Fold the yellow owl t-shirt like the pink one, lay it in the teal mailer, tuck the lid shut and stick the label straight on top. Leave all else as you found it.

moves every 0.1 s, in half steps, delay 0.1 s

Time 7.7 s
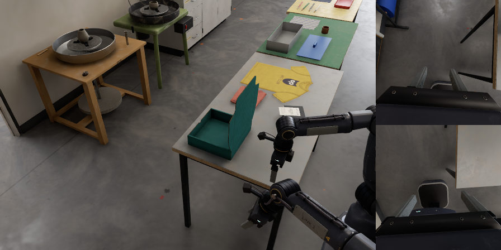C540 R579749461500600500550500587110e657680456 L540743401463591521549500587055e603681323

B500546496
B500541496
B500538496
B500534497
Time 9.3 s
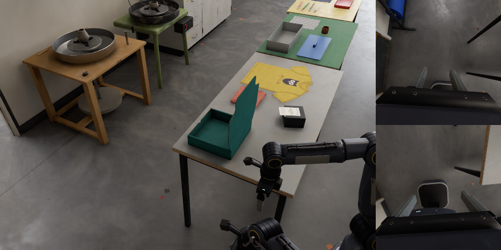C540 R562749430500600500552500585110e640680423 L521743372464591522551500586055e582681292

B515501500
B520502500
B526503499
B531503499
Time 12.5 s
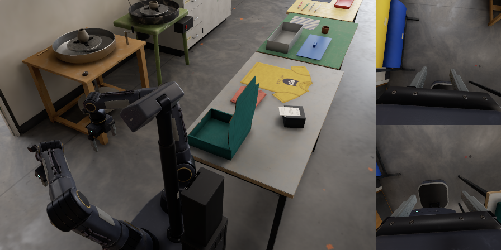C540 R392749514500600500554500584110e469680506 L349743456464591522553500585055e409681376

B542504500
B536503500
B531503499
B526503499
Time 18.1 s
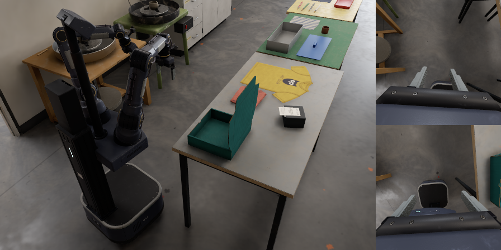C540 R457749655500600500574500433110e436680581 L408743707528591532575500433055e318681662

B519520439
B520522434
B521524430
B523525426
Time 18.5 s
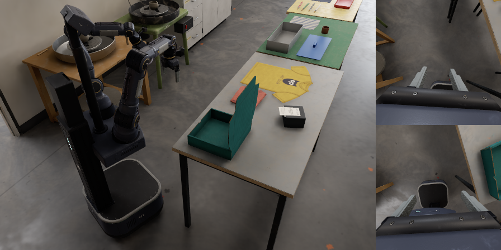C540 R466749649500600500561500421110e432680579 L426743709533591526562500421055e330681680

B525526422
B525527419
B525527418
B527528415
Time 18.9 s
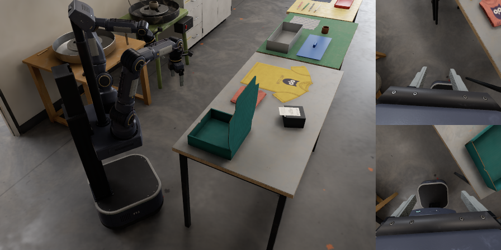C540 R475749640500600500542500409110e426680579 L450743707538591518543500410055e349681700

B527529414
B528530412
B527529413
B527528414
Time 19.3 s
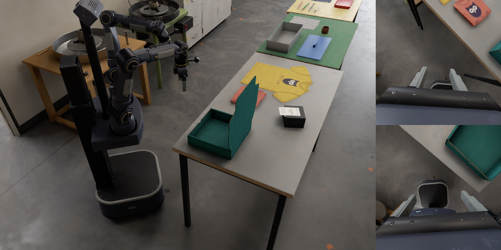C540 R481749629500600500521500402110e420680581 L472743699541591509522500402055e376681717

B526528415
B526528416
B525527421
B524526423
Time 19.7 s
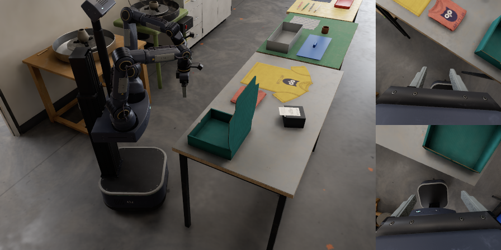C540 R486749613500600500492500400110e414680584 L496743684542591497493500400055e406681727

B523524426
B522524429
B521523433
B519521438
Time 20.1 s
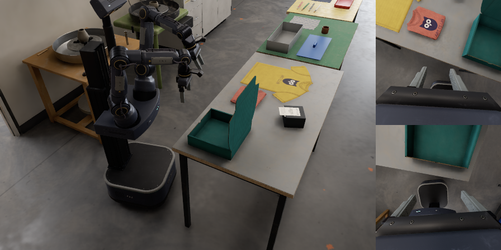C540 R486749600500600500471500404110e410680587 L512743667541591488472500404055e433681729

B517518445
B515517451
B513515456
B511513462
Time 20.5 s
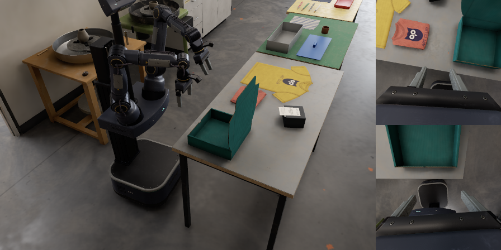C540 R485749591500600500455500411110e407680591 L521743652538591482456500410055e454681726

B509510470
B507508477
B505506484
B502503491
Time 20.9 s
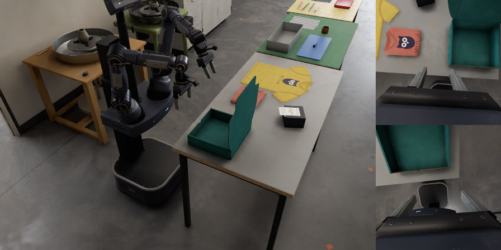C540 R483749585500600500447500415110e406680593 L525743643536591478448500415055e465681723

hold
hold
hold
hold
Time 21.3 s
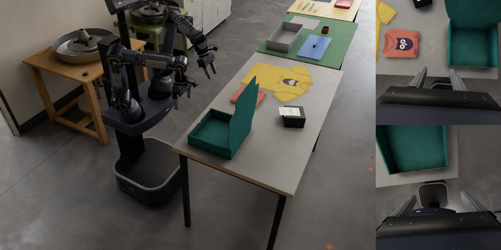C540 R483749585500600500446500416110e406680593 L526743642536591478446500416055e467681723

R499496502 L499496502
R497484501e500486500 L497484501e500486500
R497470501e500470500 L497468501e500470500
R497454501e500458500 L497454501e501458498
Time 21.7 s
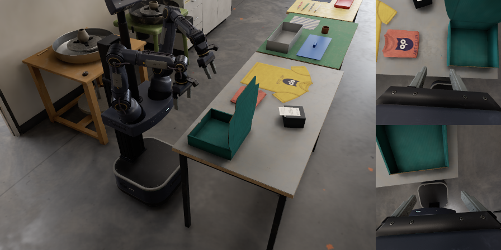C540 R483748585499600500446500416110e406680593 L526742642536591478446500416055e467681723

R497446501e500458500 L497446501e500458500
R499448502e500456500 L497448501e500456500
R499454502e502458501 L497454501e501456498
R498456499e502458501 L499458502e503458499
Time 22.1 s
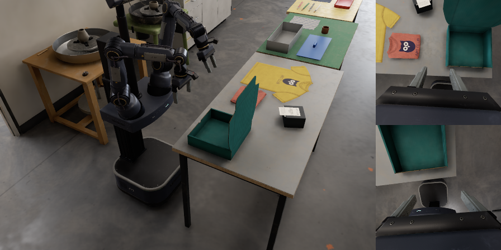C540 R483737585500600500446500416110e405671593 L526732642536591477446500416055e466672723

R498456499e500458500 L498458499e503458499
R497458501e501458498 L499458502e501458498
R497460501e501458498 L497458501e500458500
R497466501e502458501 L497466501e501458498
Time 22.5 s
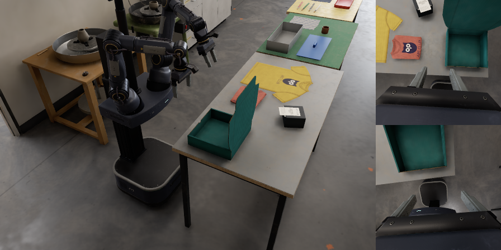C540 R483728585500600500446500416110e405662593 L526723641536591478446500416055e467663723

R497478501e503468499 L497480501e503466499
R499492502
L499498502
hold
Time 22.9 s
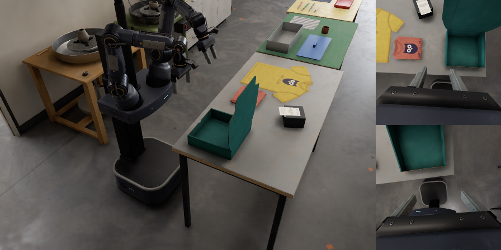C540 R483724585500600500446500416110e406655593 L526718642536591478447500416055e467656723

hold
R497498501
B501502500
B502506500
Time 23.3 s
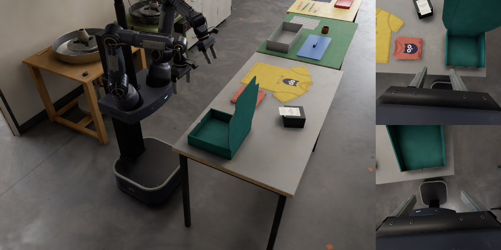C540 R483724585500600500446500416110e406655593 L526718642536591478446500416055e467656723

B503512500
B505518500
B507524500
B509530501
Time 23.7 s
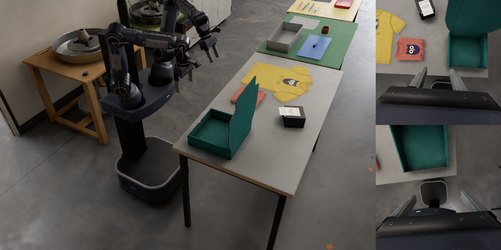C540 R487724588500600500446500416110e409655596 L530718645536591478446500416055e470656726

B511536501
B513541501
B514546500
B515549501
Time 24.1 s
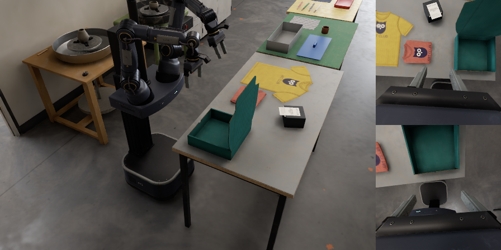C540 R500724599500600500446500416110e421655606 L543718656536591478447500415055e482656736

B516555501
B517558501
B518562501
B519564501
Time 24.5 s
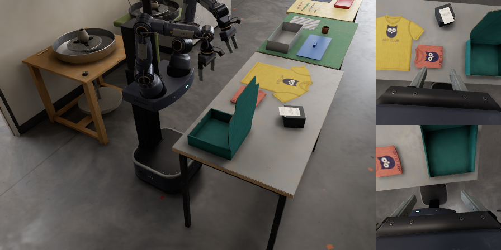C540 R519724615500600500446500416110e439655622 L561718673536591478447500415055e499656752

B521569501
B521569501
B522571502
B521571502
